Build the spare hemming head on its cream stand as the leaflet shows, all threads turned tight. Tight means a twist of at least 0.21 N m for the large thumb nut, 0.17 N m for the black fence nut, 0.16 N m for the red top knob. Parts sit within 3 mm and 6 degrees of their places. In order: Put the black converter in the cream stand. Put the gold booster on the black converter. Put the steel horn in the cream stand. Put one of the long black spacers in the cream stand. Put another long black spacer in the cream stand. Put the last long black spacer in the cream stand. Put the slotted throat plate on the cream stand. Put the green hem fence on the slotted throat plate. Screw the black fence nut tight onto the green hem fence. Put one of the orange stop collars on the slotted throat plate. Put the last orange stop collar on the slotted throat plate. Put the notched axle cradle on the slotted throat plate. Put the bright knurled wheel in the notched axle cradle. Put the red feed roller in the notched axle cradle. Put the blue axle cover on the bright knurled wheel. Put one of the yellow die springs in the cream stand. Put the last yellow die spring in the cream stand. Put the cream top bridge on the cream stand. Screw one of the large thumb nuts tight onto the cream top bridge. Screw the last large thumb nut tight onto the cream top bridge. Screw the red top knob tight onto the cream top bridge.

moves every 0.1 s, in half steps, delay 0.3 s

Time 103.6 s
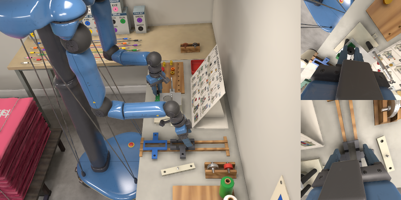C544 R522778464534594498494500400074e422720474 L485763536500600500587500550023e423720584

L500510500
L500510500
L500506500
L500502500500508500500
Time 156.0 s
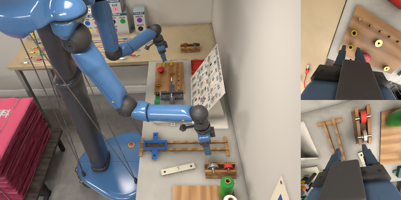C544 R541768439519598500493501400068e452713464 L497778636517599504520500402032e426721583

R505504484
hold
hold
hold
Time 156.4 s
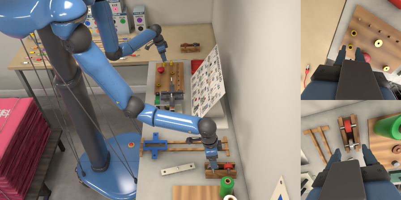C544 R545772426517598499493500400068e461708457 L497778636517599504520500402032e426721583

hold
R500514500500498500460
R500530500
R502536500
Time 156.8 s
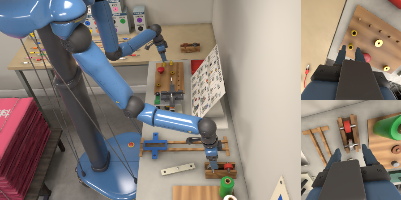C544 R545772426518598498493500400068e461708457 L497778636517599504520500402032e426721583

R500538502
R500532502
R500524500
R500512500
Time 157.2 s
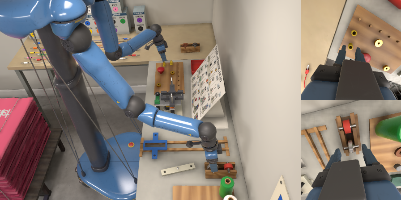C544 R545779426517598499493500400063e462707457 L497778636517599504520500402032e426721583

hold
hold
R498500500500500500478
hold
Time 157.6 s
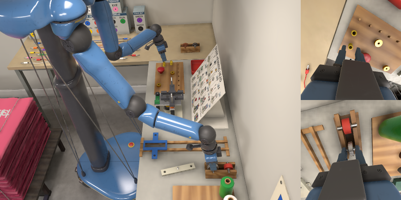C544 R545783427518598499493500400028e463707456 L497778636517599504520500402032e426721583

hold
hold
R500498500
hold
R502496500
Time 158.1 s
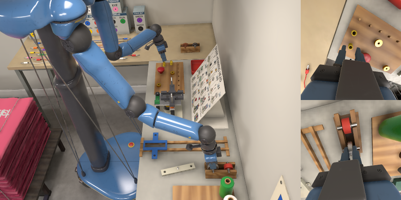C544 R545783427518598499493500400014e463707457 L497778636517599504520500402032e426721583

R502482500498500496500
R504464500495498486500
R506454502489498470500
R504448508482500455500
R495432528484500451500
R484420549490500456500
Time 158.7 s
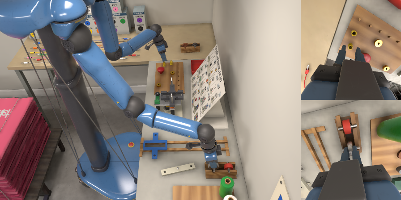C544 R546780426522598497494498400014e460709458 L498778636517599504520500402032e426721583

R477420563497500468500
R473426573501498482500
R471430577506498492500
R467434579508498496500
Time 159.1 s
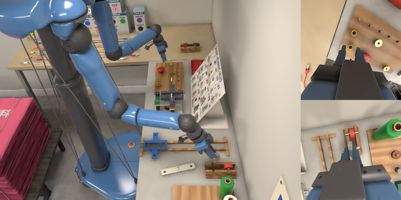C544 R545766432552584487492490401014e439718467 L497778636517599504520500402032e426721583

R467436579510498498500
R465436580510498500500
R466436582510498500500
R466440584510496500500
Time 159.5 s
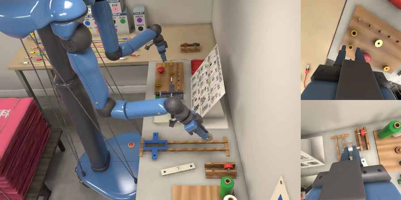C544 R538751449560579490492494401014e426720473 L497778636517599504520500402032e426721583

R464450588510496500500
R460458592510496502500
R460470596512496501500
R458482598514496503500
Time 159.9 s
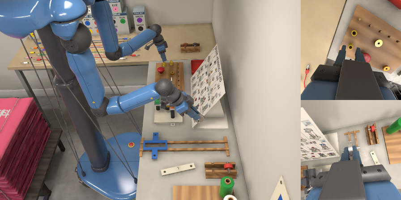C544 R530737467561580497494501400014e421720474 L497778636517599504520500402032e426721583

R456492600514496505500
R456502602514496505500
R456510602514496505500
R456514600516496505500
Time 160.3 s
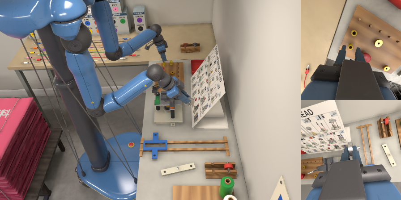C544 R521730487560580505496509401014e416721474 L497778636517599504520500402032e426721583

R454518600514496507500
R454524598511496512500
R458536590505498520500
R463548576497500528500
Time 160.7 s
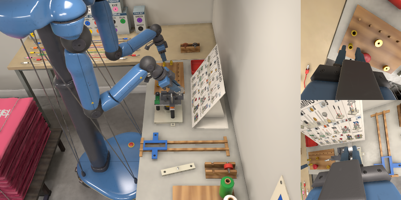C544 R512732509556581515498520402014e413720472 L497778636517599504520500402032e426721583

R472560545482500539500
R481564515470500543500
R490554500472498537500
R494540496479498527500
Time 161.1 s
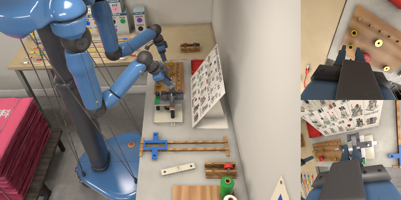C544 R502740528544588519496523403014e417721474 L497778636517599504520500402032e426721583

R496520496
R498504498496500502500
hold
R498496500500500500500
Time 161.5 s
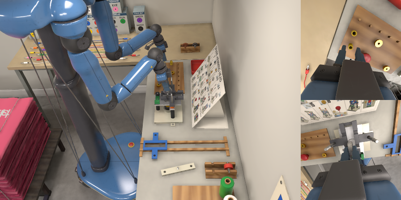C544 R499752530519598500494502400014e428720483 L498778636517599504520500402032e426721583

R500498500
R500504500
R500512500
R500514500
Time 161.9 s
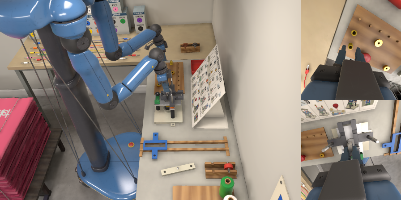C544 R499753530518598499494500400014e429719483 L497778636517599504520500402032e426721583

R500514500
R498514500
R498514500
R500514500
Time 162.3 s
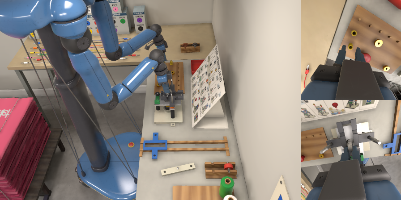C544 R499755530517598499494500400014e429720483 L497778636517599504520500402032e426721583

R500512500
hold
R498500500
hold
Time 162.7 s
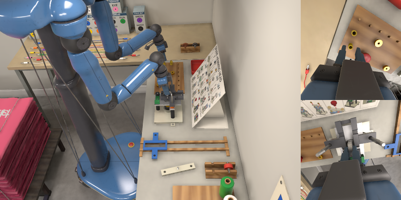C544 R499759530517598499494500400014e428720482 L497778636517599504520500402032e426721583

hold
R500500500500500500520
hold
hold
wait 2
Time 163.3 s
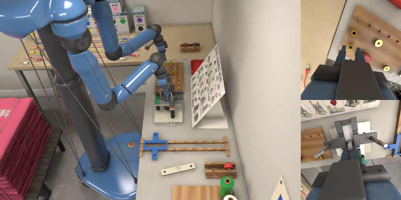C544 R499760530518598499494500400014e428720482 L497778636517599504520500402032e426721583

hold
R498488500502500500500
R496466500502500498500
R498442498506500492500
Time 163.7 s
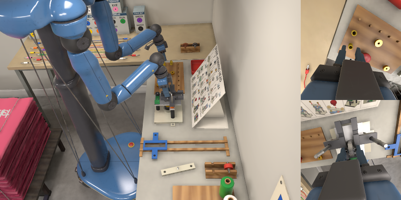C544 R499760530518598499494500400034e428720482 L497778636517599504520500402032e426721583

R504426498511500485500
R515420483513500479500
R530422463513500475500
R543440440509500478500
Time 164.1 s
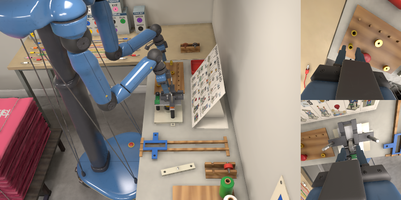C544 R499751530522598502494504400034e427720482 L497778636517599504520500402032e426721583

R553468422501502482500
R556492413495502488500
R556508409494502490500
R556514409492502492500
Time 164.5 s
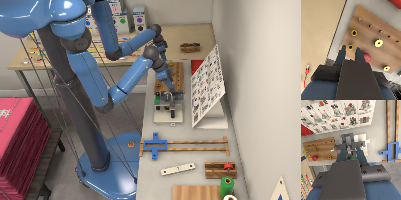C544 R506736520537592510495513401034e424720478 L497778636517598504520500402032e426721583

R556516409492502494500
R556518409492502494500
R554522410494502494500
R554524412494502496500
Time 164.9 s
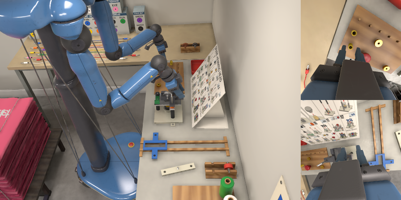C544 R518737500543590506495509401034e424720476 L497778636517599504520500402032e426721583

R554528412494502498500
R552534414
R552538414496500502500
R550540416496500504500
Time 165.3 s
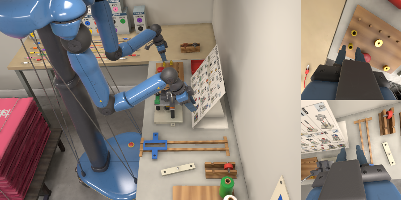C544 R530742481546589501494505400034e428720475 L497778636517598504520500402032e426721583

R548544418498502506500
R548546418498502506500
R548546418498500506500
R547546420498500506500
